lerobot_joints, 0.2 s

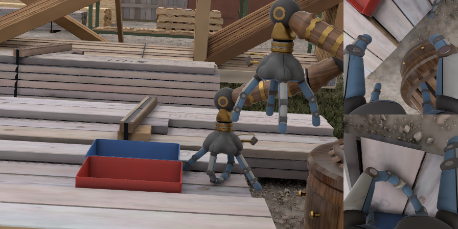R joints -54 9 77 68 -10 -71 -77, 518 -316 97, 0 0 -100, 54 84 0, 19, tips 0 -21 163, 142 0 161, 0 18 163, -146 0 157. L joints -19 -5 -15 119 -2 -114 123, 406 12 393, 0 0 -100, 0 -100 0, 195, tips 0 110 179, 110 0 179, 0 -110 179, -110 0 179. Torso joints 19. Camera 670 1546 702, 1 -98 -20, -100 -2 5
{"right_j1.pos": -54.4, "right_j2.pos": 9.3, "right_j3.pos": 77.1, "right_j4.pos": 68.2, "right_j5.pos": -9.5, "right_j6.pos": -70.5, "right_j7.pos": -76.6, "right_grip.pos": 10, "right_thumb_x.pos": 0.0, "right_thumb_y.pos": -20.6, "right_thumb_z.pos": 163.0, "right_index_x.pos": 142.0, "right_index_y.pos": -0.1, "right_index_z.pos": 161.1, "right_middle_x.pos": 0.2, "right_middle_y.pos": 18.2, "right_middle_z.pos": 163.2, "right_ring_x.pos": -146.0, "right_ring_y.pos": 0.1, "right_ring_z.pos": 157.4, "left_j1.pos": -18.7, "left_j2.pos": -5.0, "left_j3.pos": -15.4, "left_j4.pos": 118.7, "left_j5.pos": -1.5, "left_j6.pos": -113.9, "left_j7.pos": 123.5, "left_grip.pos": 100, "left_thumb_x.pos": 0.0, "left_thumb_y.pos": 109.8, "left_thumb_z.pos": 178.8, "left_index_x.pos": 109.8, "left_index_y.pos": 0.0, "left_index_z.pos": 178.8, "left_middle_x.pos": 0.0, "left_middle_y.pos": -109.8, "left_middle_z.pos": 178.8, "left_ring_x.pos": -109.8, "left_ring_y.pos": 0.0, "left_ring_z.pos": 178.8, "t1.pos": 18.6}

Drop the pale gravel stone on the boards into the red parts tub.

{"right_j1.pos": -54.2, "right_j2.pos": 9.4, "right_j3.pos": 77.1, "right_j4.pos": 68.1, "right_j5.pos": -9.6, "right_j6.pos": -70.4, "right_j7.pos": -76.6, "right_grip.pos": 2, "right_thumb_x.pos": 0.0, "right_thumb_y.pos": -18.5, "right_thumb_z.pos": 160.1, "right_index_x.pos": 137.0, "right_index_y.pos": 0.0, "right_index_z.pos": 165.1, "right_middle_x.pos": 0.2, "right_middle_y.pos": 13.1, "right_middle_z.pos": 159.3, "right_ring_x.pos": -139.2, "right_ring_y.pos": 0.1, "right_ring_z.pos": 163.2, "left_j1.pos": -18.7, "left_j2.pos": -5.0, "left_j3.pos": -15.4, "left_j4.pos": 118.8, "left_j5.pos": -1.5, "left_j6.pos": -113.9, "left_j7.pos": 123.5, "left_grip.pos": 100, "left_thumb_x.pos": 0.0, "left_thumb_y.pos": 109.8, "left_thumb_z.pos": 178.8, "left_index_x.pos": 109.9, "left_index_y.pos": 0.0, "left_index_z.pos": 178.8, "left_middle_x.pos": 0.0, "left_middle_y.pos": -109.8, "left_middle_z.pos": 178.8, "left_ring_x.pos": -109.8, "left_ring_y.pos": 0.0, "left_ring_z.pos": 178.8, "t1.pos": 18.6}
